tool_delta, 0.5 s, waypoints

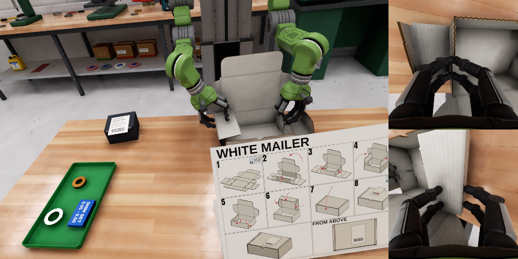R 42 509 672, 46 89 3, -88 47 -6, 40, tips 18 -28 146, 18 28 146, -18 28 147, -18 -29 147. L 285 522 654, -14 99 -4, -99 -14 -6, 0, tips 18 6 145, 18 -4 145, -18 -7 146, -18 3 145. Base. Camera 601, -6 63 77, 99 10 0

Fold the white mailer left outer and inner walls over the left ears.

R501495522493500501499t500500500i500500500r500501500 L498498507500499500500t501495498i500506498m500508496r500492497 B500500500
